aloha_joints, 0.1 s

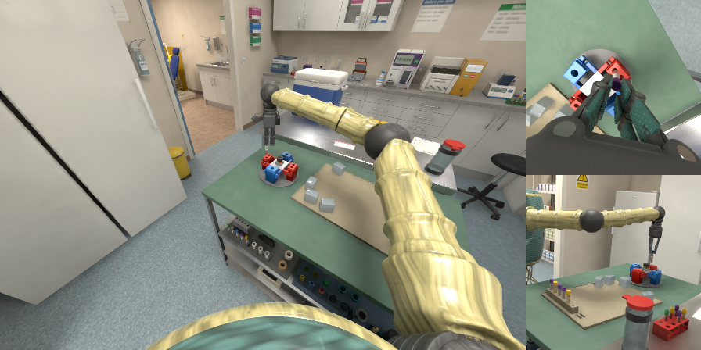R joints 96 34 92 72 93 97 -35, 917 -212 198, 0 -1 -100, 96 -27 0, 15. Torso joints 642. Base. Head -12 40. Camera 134 -18 641, 75 -15 -64, -20 -98 0
[1.669, 0.586, 1.603, 1.256, 1.616, 1.685, -0.620, 0.13, 0.642, 0.000, 0.000, 0.000, -0.201, 0.694]

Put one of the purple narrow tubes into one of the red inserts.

[1.662, 0.582, 1.602, 1.244, 1.626, 1.690, -0.626, 0.08, 0.642, 0.000, 0.000, 0.000, -0.199, 0.694]
